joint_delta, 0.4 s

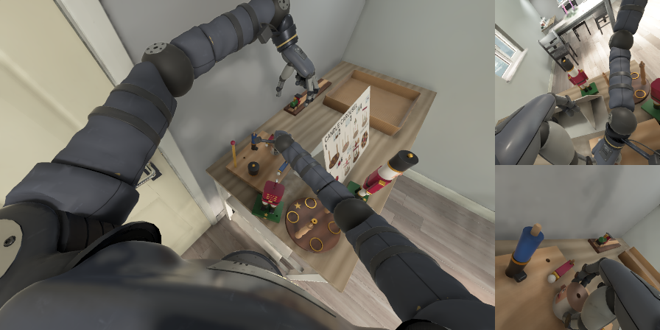R joints 46 -1 -58 55 2 -51 52, 674 42 65, 17 2 -98, 98 13 17, 45, tips 15 14 125, 24 73 126, 6 75 125, -10 40 66, -22 39 59. L joints 95 11 -83 45 122 -86 -64, 618 22 377, -6 2 -100, 17 98 1, 79, tips 15 0 124, 24 -94 125, 6 -94 125, -10 -41 66, -22 -39 60. Torso joints 797. Base. Head 17 56. Camera 118 21 697, 53 16 -83, 29 -96 0

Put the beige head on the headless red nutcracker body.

R504522504554532474464481t503535490i498484495m500483495r500500495l501501497 L500501500502500501501499t500500500i500500500m500500500r500500500l500500500 B500500500
